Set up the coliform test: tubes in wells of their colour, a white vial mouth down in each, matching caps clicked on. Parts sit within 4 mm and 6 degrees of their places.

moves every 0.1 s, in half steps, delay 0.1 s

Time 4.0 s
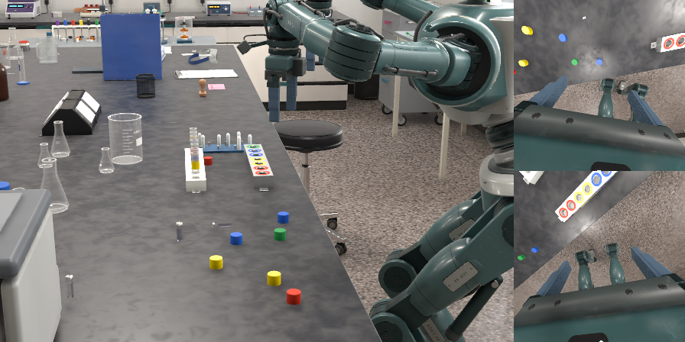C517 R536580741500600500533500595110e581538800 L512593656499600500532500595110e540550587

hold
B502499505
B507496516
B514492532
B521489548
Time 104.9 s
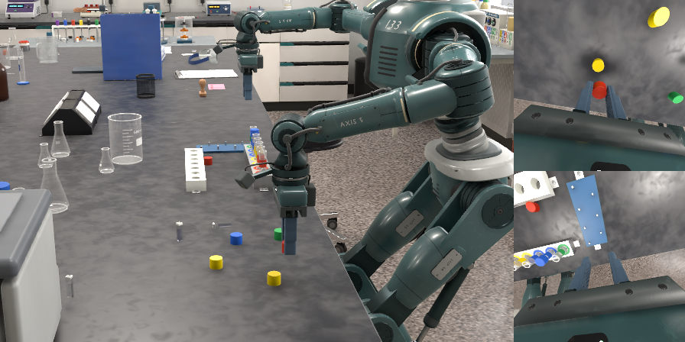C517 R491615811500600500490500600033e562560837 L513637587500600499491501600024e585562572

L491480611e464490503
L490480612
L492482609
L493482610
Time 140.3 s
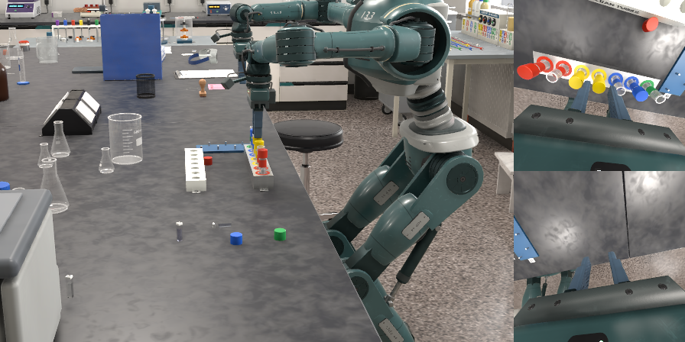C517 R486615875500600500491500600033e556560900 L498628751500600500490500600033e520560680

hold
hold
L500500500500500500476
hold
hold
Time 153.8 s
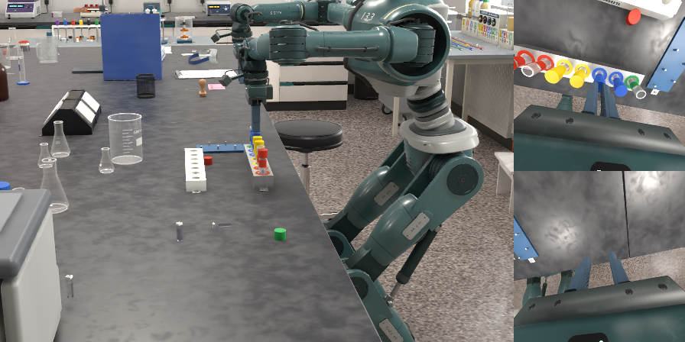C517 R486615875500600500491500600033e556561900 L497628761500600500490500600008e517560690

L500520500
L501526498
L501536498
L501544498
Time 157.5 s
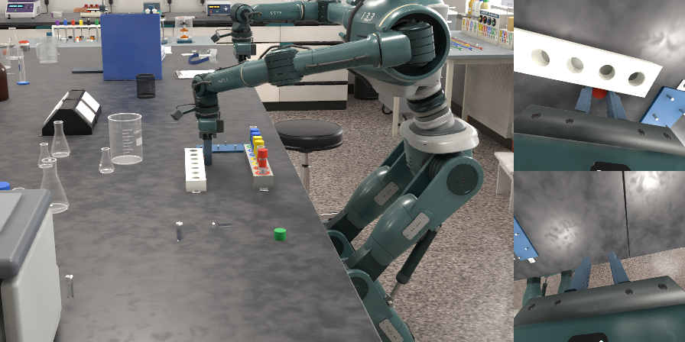C517 R486615875500600500491500600033e556561900 L464653768500600500490500600024e515577717

hold
L501482498
L505452496
L518430480
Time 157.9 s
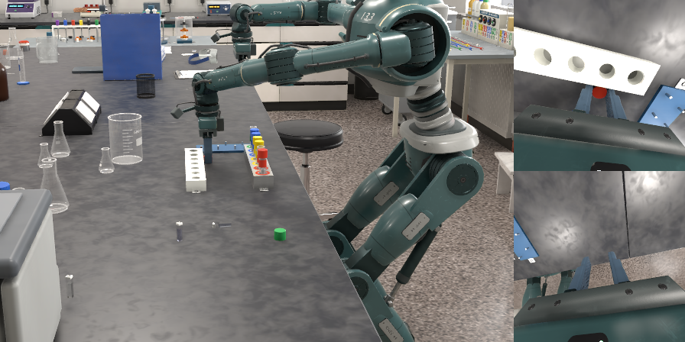C517 R486615875500600500491500600033e556561900 L465646767500600500490500600024e514575715

L539424457
L558432438e506446396
L568444428e515448392
L573454423
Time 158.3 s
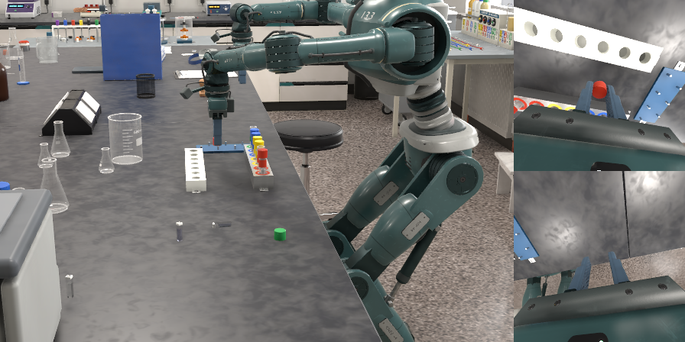C517 R486615875500600500491500600033e556560900 L477633754499600500490500600024e515564695

L576462421
L577466419
L578474417
L573484423
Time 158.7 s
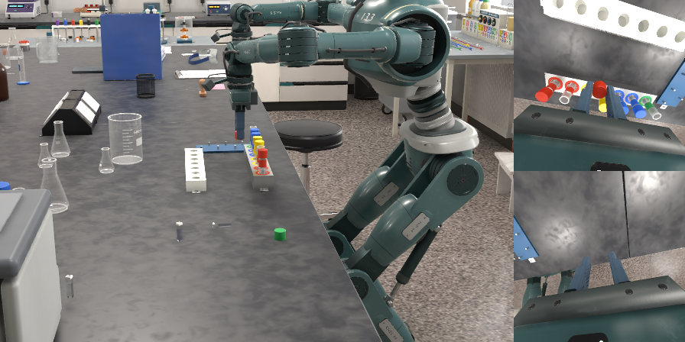C517 R486615875500600500491500600033e556561900 L491627740499600500490500600024e524559673

L563498434
L543506453
L520504479
hold
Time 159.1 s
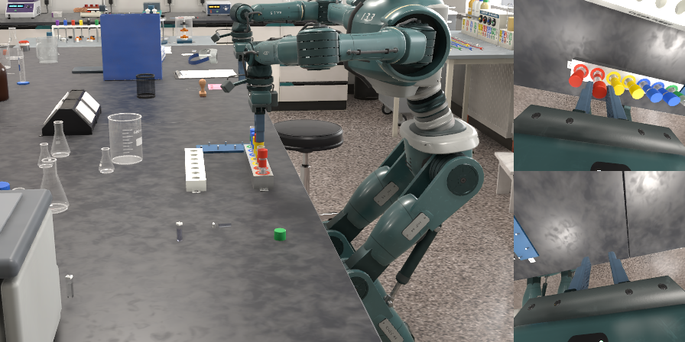C517 R486615875500600500491500600033e556561900 L500626730499600500490500600024e531558663

L500500500
hold
L501504498499498502500
L501510498499498506500e501494498
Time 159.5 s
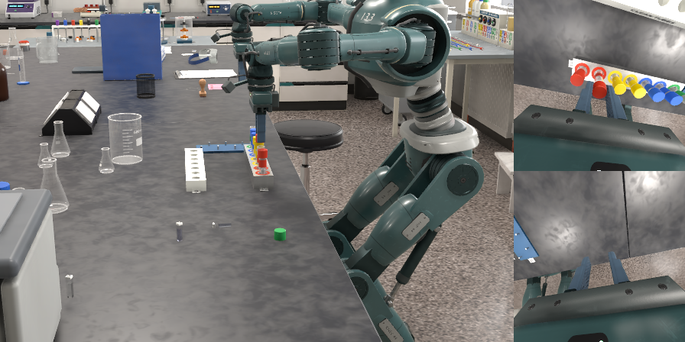C517 R486615875500600500491500600033e556561900 L500627730499600500490500599024e531559663

L501514498498500508500
L501514498
L500514500
L500512500
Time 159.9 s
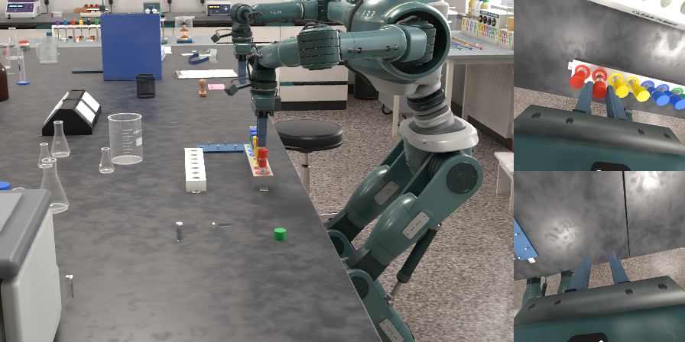C517 R486615875500600500491500600033e556560900 L500630729496600499490501599024e531558663

L500514500
L500518500
L500516500
hold
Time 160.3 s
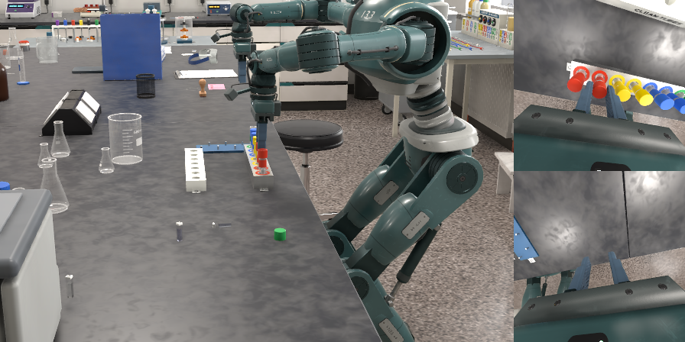C517 R486615875500600500491500600033e556560900 L500633729496600499490501599024e531560663

L500502500
hold
hold
hold
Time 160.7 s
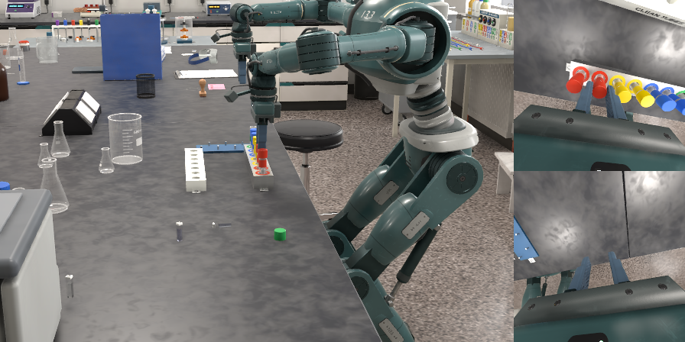C517 R486615875500600500491500600033e556560900 L500633729496600499490501599024e531560663

hold
L500500500500500500510
L500500500500500500509
hold
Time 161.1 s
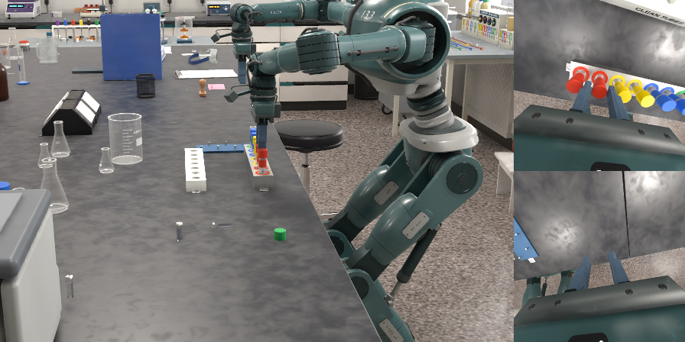C517 R486615875500600500491500600033e556560900 L500633729496600499490501599033e531560663

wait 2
L500492500
L500484500
L497478501
L497476501
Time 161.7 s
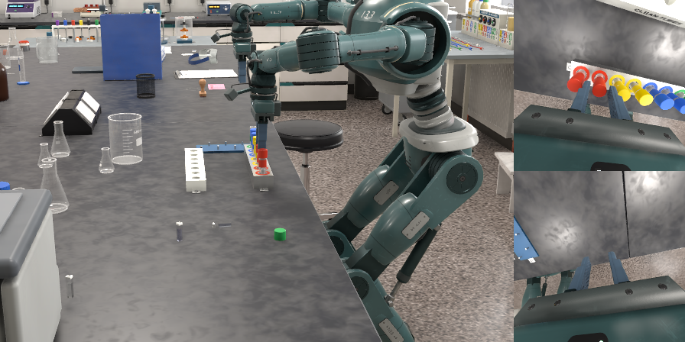C517 R486615875500600500491500600033e556560900 L500630730496600499490501599033e531559663

hold
L500494500
hold
hold
L500500500500500500476
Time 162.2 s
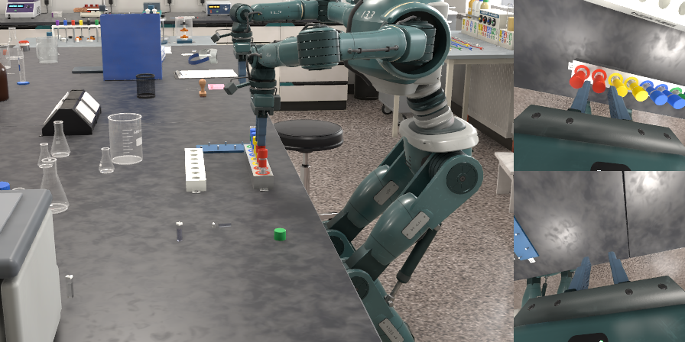C517 R486615875500600500491500600033e556560900 L500628730496600499490501599033e531558663

hold
hold
hold
hold
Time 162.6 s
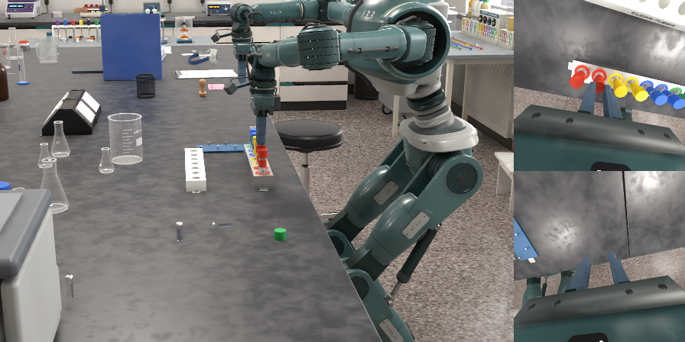C517 R486615875500600500491500600033e556560900 L500628730496600499490501599008e531558663

hold
L500504500
L500510500
L500516500
L500522500
